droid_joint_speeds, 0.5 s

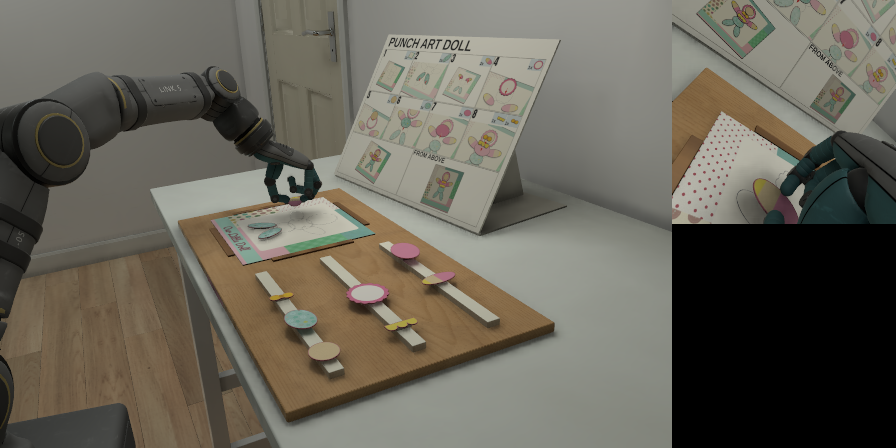R joints -65 39 -16 59 -24 67 69, 448 410 815, 0 0 -100, 99 -16 0, 8, tips 14 24 90, 15 52 92, 5 37 56. Torso joints 298. Camera 334 -497 1129, 18 91 -36, 97 -22 -7

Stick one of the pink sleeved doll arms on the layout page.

[-0.02, 0.00, -0.01, 0.11, -0.02, -0.10, 0.06, 1.00, 0.000, 0.000, 0.000, 0.000, 0.000, 0.000, 0.000, 0.002, -0.003, 0.000]
